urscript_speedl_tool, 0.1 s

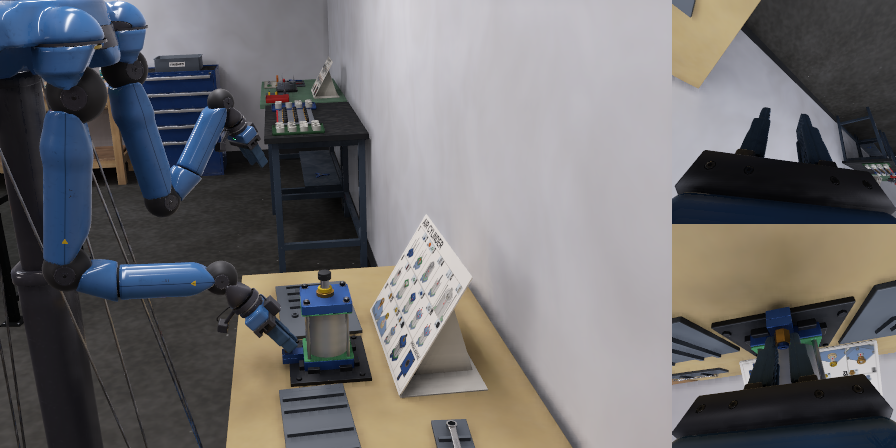R -133 787 1478, 64 77 5, -8 0 100, 18. L -253 509 2112, 37 86 36, -69 0 72, 37. Base. Camera 843, -1 32 95, 100 3 0

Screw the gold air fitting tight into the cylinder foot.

speedl(in_tool([-0.002, -0.004, 0.002, 0.70, 0.00, 0.83]), a=5) # right
rq_move(216) # right
speedl(in_tool([0.000, 0.000, 0.000, 0.00, 0.00, 0.00]), a=5) # left
rq_move(155) # left
set_base([0.000, 0.000, 0.00])
